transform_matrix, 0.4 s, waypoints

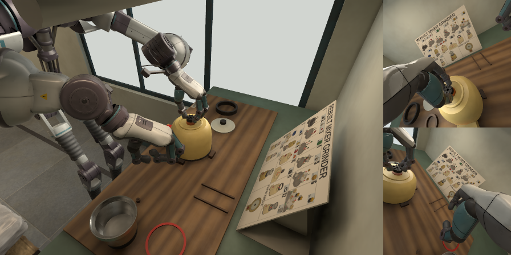R 745 -215 197, 0 0 -100, 86 51 0, 22, tips 24 29 133, 25 88 135, 9 54 93. L 694 45 176, 0 0 -100, -98 -17 0, 22, tips 21 -35 153, 33 -78 154, 9 -77 154. Base. Camera 1026 -508 629, -40 67 -62, 87 50 -2
right matrix: -0.513 0.859 0.004 0.745 0.859 0.513 0.000 -0.215 -0.002 0.004 -1.000 0.197; gripper: 0.022; thumb: 0.024 0.029 0.133; index: 0.025 0.088 0.135; middle: 0.009 0.054 0.093
left matrix: 0.175 -0.985 0.004 0.694 -0.985 -0.175 -0.003 0.045 0.003 -0.004 -1.000 0.176; gripper: 0.022; thumb: 0.021 -0.035 0.153; index: 0.033 -0.078 0.154; middle: 0.009 -0.077 0.154
base: 0.000 0.000 0.000

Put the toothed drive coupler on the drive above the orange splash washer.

left matrix: 0.175 -0.985 0.004 0.694 -0.985 -0.175 -0.003 0.045 0.003 -0.004 -1.000 0.173; gripper: 0.008; thumb: 0.021 -0.049 0.149; index: 0.033 -0.072 0.153; middle: 0.008 -0.070 0.151
